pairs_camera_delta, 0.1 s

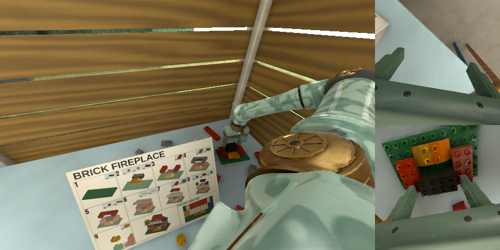R 239 104 679, 0 76 65, -98 13 -15, 76. L -383 315 92, -1 76 64, -66 48 -57, 110. Base. Head -48 40. Camera 1310, 0 -76 -64

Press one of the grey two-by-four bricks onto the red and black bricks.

R: position x=+12 y=-28 z=-30 rotation rx=+0.0 ry=-4.5 rz=-3.2 | L: position x=+0 y=+0 z=+0 | base forward=+0 left=+0 turn_left=+0.0
